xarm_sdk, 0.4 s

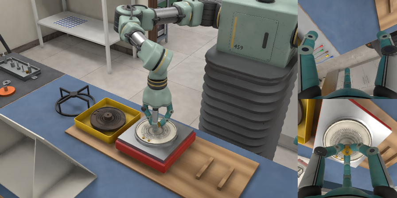R 537 -129 109, 0 0 -100, 5 100 0, 19, tips 0 -18 146, 14 8 146, -16 8 146. L 528 369 239, 0 0 -100, 0 -100 0, 142, tips 0 82 147, 71 -41 147, -71 -41 147. Base. Camera 1244 338 779, -68 -48 -56, -57 82 0
right.set_servo_cartesian([536.5, -129.1, 108.5, -179.9, 0.0, 177.2])
right.set_gripper_position(113)
right.move_thumb(0.0, -17.5, 146.1)
right.move_index(14.3, 8.1, 145.5)
right.move_middle(-16.3, 8.3, 146.2)
left.set_servo_cartesian([528.3, 369.1, 238.8, 179.9, 0.1, 0.0])
left.set_gripper_position(850)
left.move_thumb(0.0, 82.0, 146.6)
left.move_index(71.1, -41.0, 146.5)
left.move_middle(-71.1, -41.1, 146.5)
base.move(0.0, 0.0, 0.0)

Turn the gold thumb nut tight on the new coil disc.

right.set_servo_cartesian([536.8, -129.8, 125.7, -179.9, 0.0, 177.1])
right.set_gripper_position(130)
right.move_thumb(0.0, -19.8, 146.3)
right.move_index(15.8, 9.1, 145.7)
right.move_middle(-18.2, 9.8, 146.5)
base.move(0.2, 0.0, 0.0)
